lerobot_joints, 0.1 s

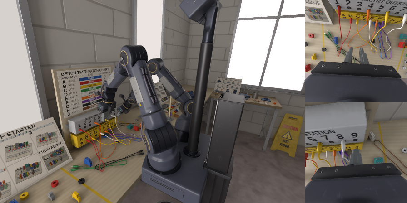R joints -29 52 -35 99 -21 -5 30, 628 -164 175, 65 0 -76, 0 -100 0, 0. L joints -40 37 -25 97 -13 42 27, 517 77 262, 26 0 -96, 0 -100 0, 21. Torso joints 583. Base. Camera -167 678 679, 47 -82 -32, -86 -51 4
{"right_j1.pos": -29.2, "right_j2.pos": 52.0, "right_j3.pos": -35.0, "right_j4.pos": 99.2, "right_j5.pos": -21.5, "right_j6.pos": -4.5, "right_j7.pos": 30.2, "right_grip.pos": 0, "left_j1.pos": -40.0, "left_j2.pos": 36.8, "left_j3.pos": -25.3, "left_j4.pos": 96.5, "left_j5.pos": -13.1, "left_j6.pos": 41.9, "left_j7.pos": 26.6, "left_grip.pos": 19, "t1.pos": 582.9, "forward.pos": 0.0, "left.pos": 0.0, "turn_left.pos": 0.0}

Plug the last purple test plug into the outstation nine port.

{"right_j1.pos": -27.7, "right_j2.pos": 52.5, "right_j3.pos": -33.5, "right_j4.pos": 96.8, "right_j5.pos": -22.0, "right_j6.pos": -2.6, "right_j7.pos": 29.9, "right_grip.pos": 0, "left_j1.pos": -40.0, "left_j2.pos": 36.8, "left_j3.pos": -25.3, "left_j4.pos": 96.5, "left_j5.pos": -13.1, "left_j6.pos": 41.9, "left_j7.pos": 26.6, "left_grip.pos": 19, "t1.pos": 582.9, "forward.pos": 0.1, "left.pos": 0.0, "turn_left.pos": 0.0}
